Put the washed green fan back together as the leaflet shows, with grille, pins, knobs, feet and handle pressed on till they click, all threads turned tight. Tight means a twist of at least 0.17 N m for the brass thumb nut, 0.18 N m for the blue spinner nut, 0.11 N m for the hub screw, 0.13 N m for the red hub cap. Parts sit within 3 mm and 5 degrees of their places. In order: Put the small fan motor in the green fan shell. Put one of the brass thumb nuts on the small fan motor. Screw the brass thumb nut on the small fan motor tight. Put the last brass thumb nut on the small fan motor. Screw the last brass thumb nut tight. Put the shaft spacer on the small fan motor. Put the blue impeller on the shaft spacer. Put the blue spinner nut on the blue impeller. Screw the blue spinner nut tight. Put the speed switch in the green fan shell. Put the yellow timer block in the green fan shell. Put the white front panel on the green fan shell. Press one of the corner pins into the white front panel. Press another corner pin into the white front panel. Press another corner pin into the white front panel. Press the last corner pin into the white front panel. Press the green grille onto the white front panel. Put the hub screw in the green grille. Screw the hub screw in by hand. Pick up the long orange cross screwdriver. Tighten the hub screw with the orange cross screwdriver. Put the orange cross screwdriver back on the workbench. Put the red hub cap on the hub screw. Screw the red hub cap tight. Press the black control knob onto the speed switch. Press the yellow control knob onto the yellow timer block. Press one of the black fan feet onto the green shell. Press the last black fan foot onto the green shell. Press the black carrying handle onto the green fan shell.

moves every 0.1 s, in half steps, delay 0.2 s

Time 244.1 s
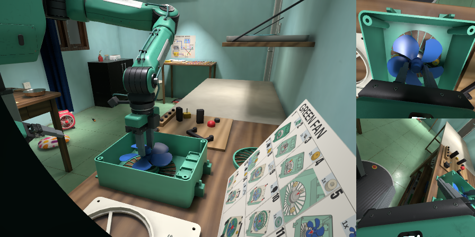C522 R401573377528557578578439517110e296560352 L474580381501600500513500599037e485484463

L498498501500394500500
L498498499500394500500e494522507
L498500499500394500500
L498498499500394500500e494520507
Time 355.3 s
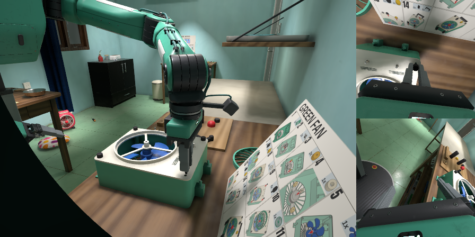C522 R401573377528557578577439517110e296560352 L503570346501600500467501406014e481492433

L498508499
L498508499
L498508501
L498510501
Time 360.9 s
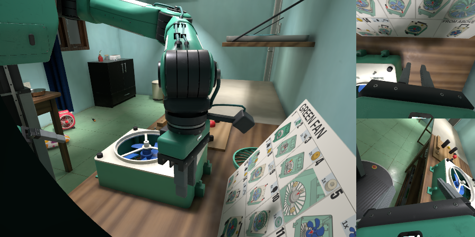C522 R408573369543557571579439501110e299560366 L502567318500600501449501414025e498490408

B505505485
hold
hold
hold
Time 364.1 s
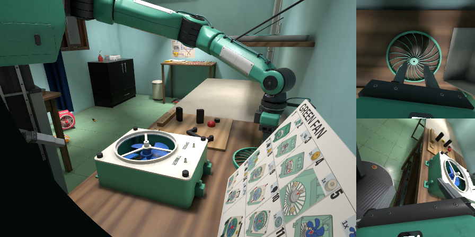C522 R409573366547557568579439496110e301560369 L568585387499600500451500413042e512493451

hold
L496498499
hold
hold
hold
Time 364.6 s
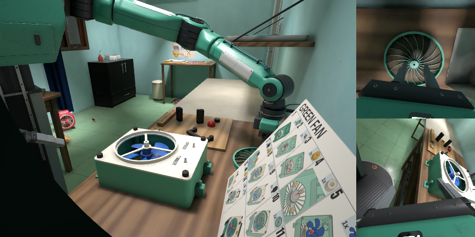C522 R409573366547557568579439496110e301560369 L568587387500600500451500413042e511494450

hold
hold
L496496499
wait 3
L495504505e501494498
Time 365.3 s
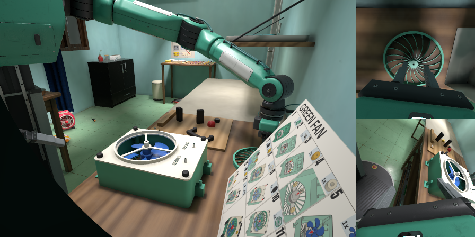C522 R409573366547557568579439496110e301560369 L568587387500600500451500413042e511494450

L493512511499498498500e501500502
L493522511
L496528507
L495526503
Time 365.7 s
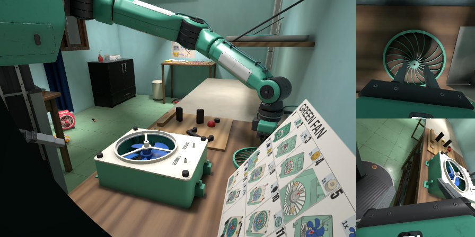C522 R409573366547557568579439496110e301560369 L567590389500600500451500413042e511494451

L496518501
hold
L498500499
L498498499500500500460
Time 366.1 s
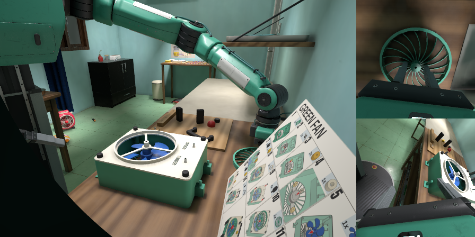C522 R409573366547557568579439496110e301560369 L567595389500600500451500413042e510497450

L498498499500500500460
L498496501500500500460
L498496501
hold
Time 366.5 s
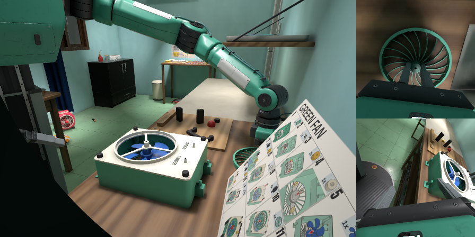C522 R409573366547557568579439496110e301560369 L567595389500600500451500413025e510497450

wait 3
L496478499
L496456499
L498430501
L498410501
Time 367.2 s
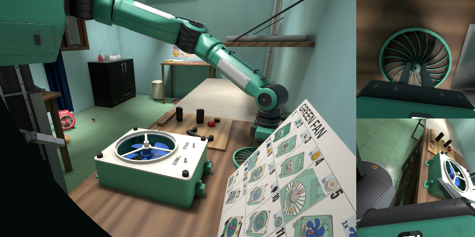C522 R409573366547557568579439496110e301560369 L567592389500600500451500413025e511495452

L487398501e509450536
L471402501e506450541
L441428503e499462549
L414456504
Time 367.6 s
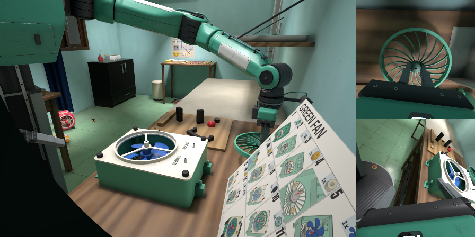C522 R409573366547557568579439496110e301560369 L566574389501600499451500413025e513485460

L398478504500498500500
L396490503
L392496502501498502500
L392496502501498502500
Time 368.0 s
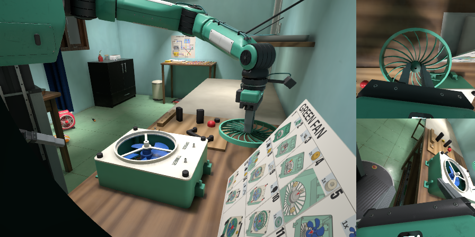C522 R409573366547557568579439496110e301560369 L548565389501600499452500412025e511481471

L394494503500496500500
L393494505e494492521
L391496504499498502500
L392496500499498502500
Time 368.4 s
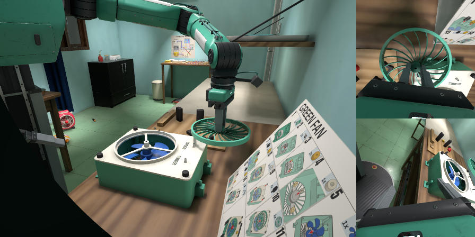C522 R409573366547557568579439496110e301560369 L526565390501600500454500411025e509480477

L394496495
L393494488502498501500
L396492479
L398492471499498502500
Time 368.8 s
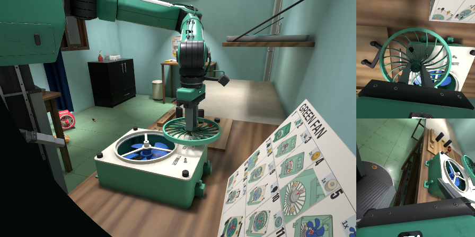C522 R409573366547557568579439496110e301560369 L503564390501600499455500411025e509482477

L399494469499496502500e511518449
L404498472
L429510479
L456520488
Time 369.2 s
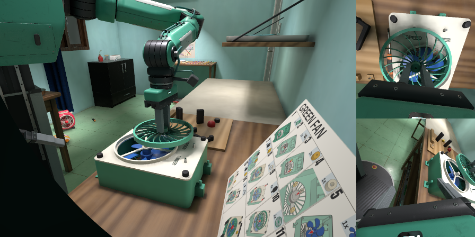C522 R409573366547557568579439496110e301560369 L480563383501600500457500410025e511486467

L479516494
L490508497
hold
hold
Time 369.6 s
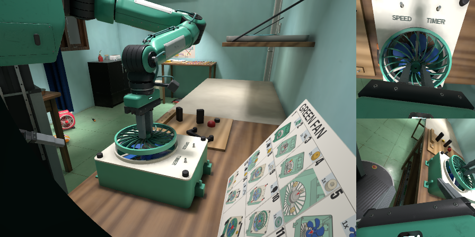C522 R409573366547557568579439496110e301560369 L474567381500600500457500410025e511490463

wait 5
L498500501
L498504501499498498500
L498508501
L498508501
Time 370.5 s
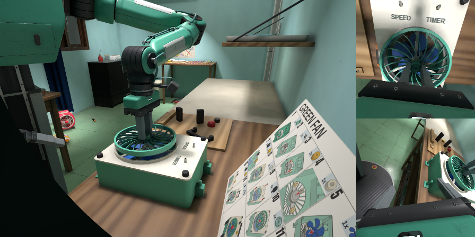C522 R409573366547557568579439496110e301560369 L474567381500600500457500410025e511490463

L498508499
L498508499
L498510499
L498510501
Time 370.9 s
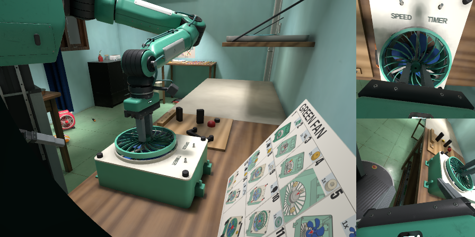C522 R409573366547557568579439496110e301560369 L474569381501600499458500409025e511491463

L498510501
L498508499
L498508499
L498510499
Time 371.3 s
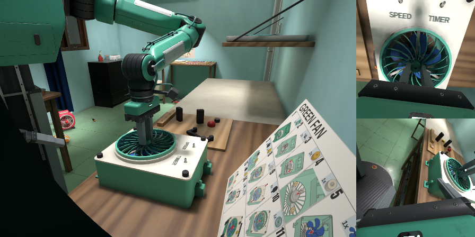C522 R409573366547557568579439496110e301560369 L474572381501600499458500409025e510492463

L498514499
L498518499
L498524499
L498526499
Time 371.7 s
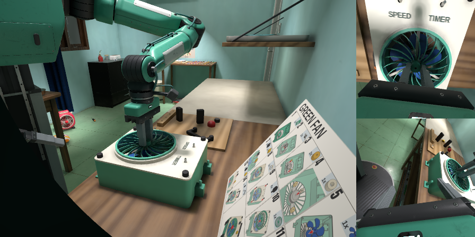C522 R409573367547557568579439496110e301560369 L474572381501600499458500409025e510492463

L498526499
hold
hold
hold
